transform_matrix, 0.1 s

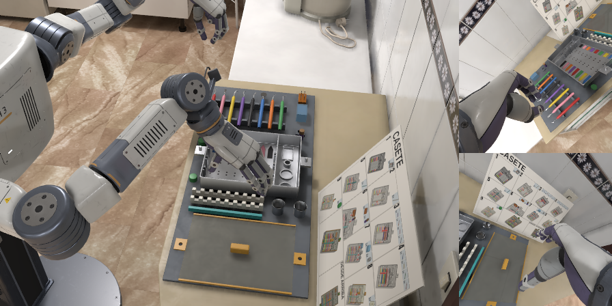R 624 33 268, 0 0 -100, 100 0 0, 96, tips 15 -12 123, 21 106 124, 4 106 125, -13 107 122, -28 104 102. L 381 496 261, -1 -2 -100, -100 4 1, 13, tips 15 -33 125, 21 -61 125, 4 -61 125, -9 -33 68, -19 -35 61. Base. Camera 840 -688 1078, -22 67 -71, 94 33 2
right matrix: 0.000 1.000 0.000 0.624 1.000 0.000 0.000 0.033 0.000 0.000 -1.000 0.268; gripper: 0.096; thumb: 0.015 -0.012 0.123; index: 0.021 0.106 0.124; middle: 0.004 0.106 0.125; ring: -0.013 0.107 0.122; little: -0.028 0.104 0.102
left matrix: -0.036 -0.999 -0.010 0.381 -0.999 0.036 -0.023 0.496 0.023 0.009 -1.000 0.261; gripper: 0.013; thumb: 0.015 -0.033 0.125; index: 0.021 -0.061 0.125; middle: 0.004 -0.061 0.125; ring: -0.009 -0.033 0.068; little: -0.019 -0.035 0.061
base: 0.000 0.000 0.000

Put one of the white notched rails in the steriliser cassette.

left matrix: -0.087 -0.996 -0.019 0.392 -0.994 0.088 -0.065 0.490 0.067 0.014 -0.998 0.242; thumb: 0.015 -0.032 0.125; ring: -0.010 -0.033 0.067
base: 0.000 0.000 0.001
